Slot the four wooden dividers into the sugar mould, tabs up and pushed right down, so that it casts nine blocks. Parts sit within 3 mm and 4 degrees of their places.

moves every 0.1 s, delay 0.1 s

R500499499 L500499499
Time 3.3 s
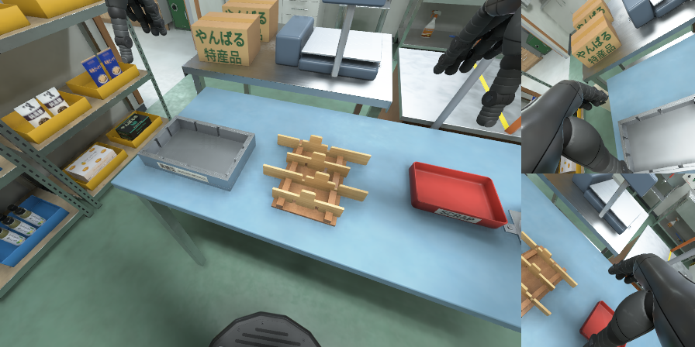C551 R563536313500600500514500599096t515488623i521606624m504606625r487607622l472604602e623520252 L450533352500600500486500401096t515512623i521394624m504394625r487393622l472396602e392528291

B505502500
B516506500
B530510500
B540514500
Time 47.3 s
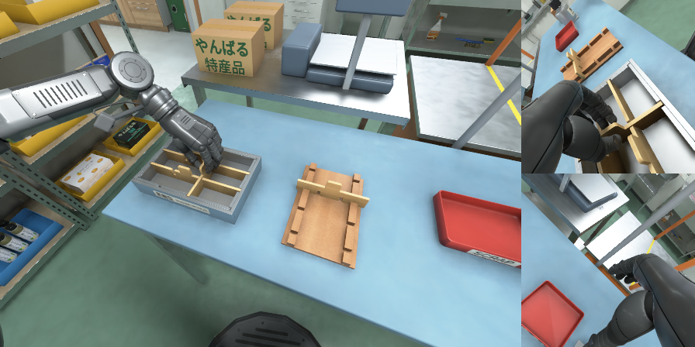C551 R619535293500600500514500599096t515488623i521606624m504606625r487607622l472604602e637541217 L464594333505600498408506539019t515470625i521436626m505436626r487439621l473439609e388544291

Lr500498500
hold
hold
hold
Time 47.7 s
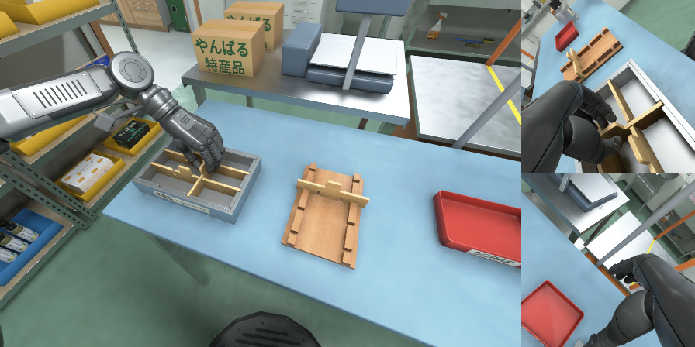C551 R619535293500600500514500599096t515488623i521606624m504606625r487607622l472604602e637541217 L464594333505600498408506539020t516471625i521436626m504436626r487436621l472434610e388544291

L499495499
L499488499
L500480499
L501473499500499500500
L507474498500495500500
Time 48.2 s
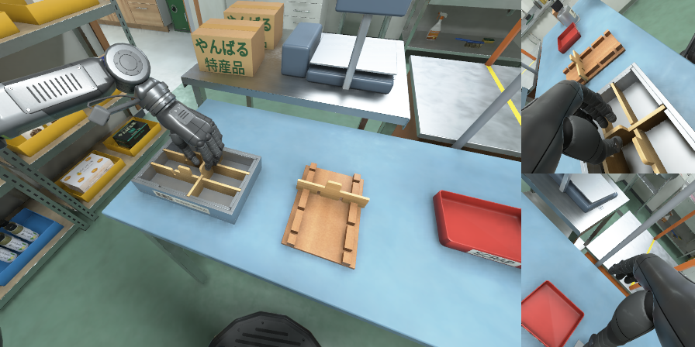C551 R619535293500600500514500599096t515488623i521606624m504606625r487607622l472604602e637541217 L464588333505600498408506539020t516471625i521436626m504436626r487436621l472434610e388542291

L517484496500490500500
L528493494499483501500e503489501
L539497492499475502500e506486503
L547499490499471502500e510481505
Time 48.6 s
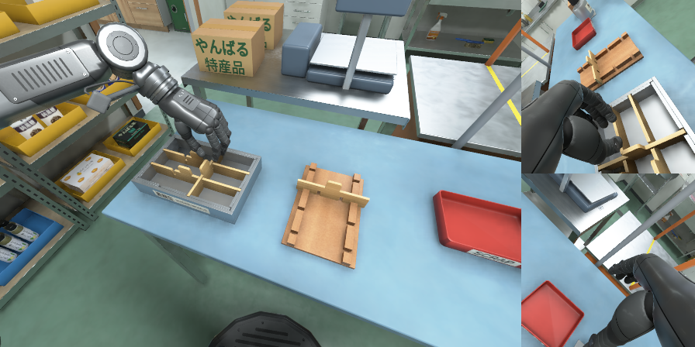C551 R619535293500600500514500599096t515488623i521606624m504606625r487607622l472604602e637541217 L474582331504600498402505519020t516471625i521436626m504436626r487436621l472434610e390537291

L550499489500469501500
L549498489500469501500e526467510
L547499490500471501500e534459510
L543499491500473500500e540457508
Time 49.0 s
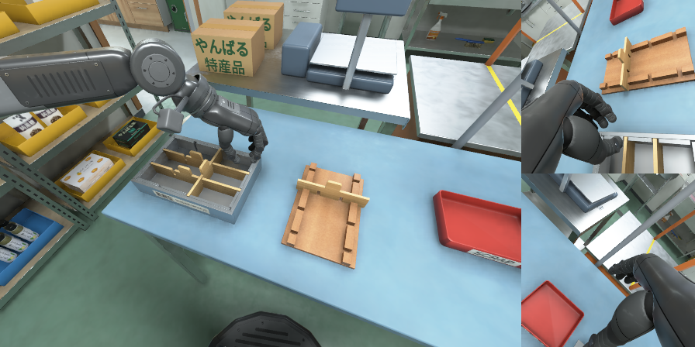C551 R619535293500600500514500599096t515488623i521606624m504606625r487607622l472604602e637541217 L495582327502600498403501474020t516471625i521436626m504436626r487436621l472434610e401523296

L542499490500474500500
L542499490500474501500
L544500490501472501500e561473508
L548500490501469501500e569479506
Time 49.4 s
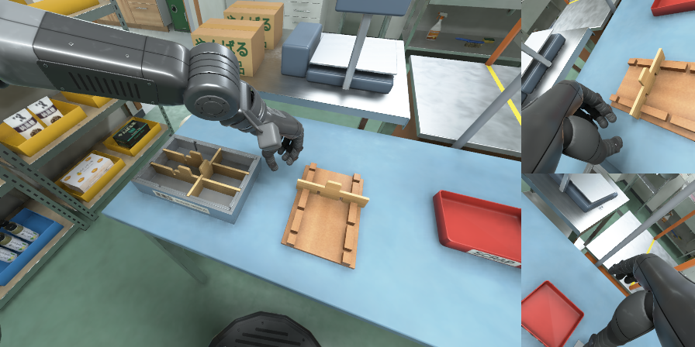C551 R619535293500600500514500599096t515488623i521606624m504606625r487607622l472604602e636541217 L512582324501600498418500443020t516471625i521436626m504436626r487436621l472434610e417510298

L549501490501469500500e574482501
L545503491501471500500
L534502493500478500500
L521502494500485500500
